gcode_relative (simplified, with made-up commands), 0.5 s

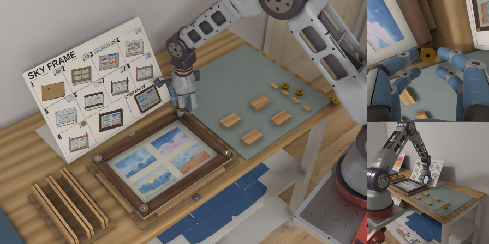R 869 78 862, 0 0 -100, 86 -50 0, 28, tips 18 -22 146, 18 22 146, -18 21 146, -18 -21 146. Base. Camera 155 914 1919, 45 -53 -72, -76 -65 0

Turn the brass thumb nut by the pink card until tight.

G91 G1 X16.9 Y0.9 Z0.4 A0.1 B-0.1 C61.1 S27.8
